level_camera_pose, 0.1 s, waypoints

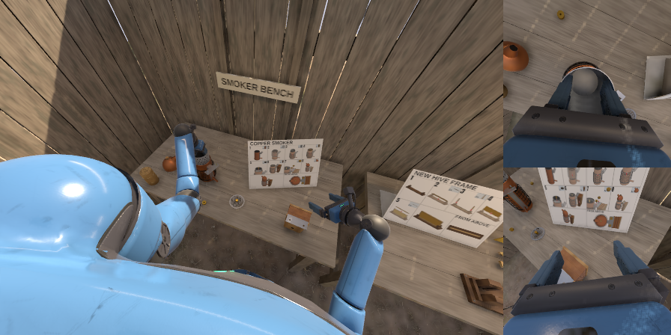R 297 648 321, -30 64 70, 92 0 39, 94. L -285 694 642, 6 94 33, 98 0 -18, 53. Base. Head 23 52. Camera 904, 0 79 61, 100 0 0
R574662330470564570592500539094 L429674410506594533598500482053 B500500500 E500500

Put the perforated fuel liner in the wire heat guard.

R574662330469564570592500540094 L429683410506594533598500481062
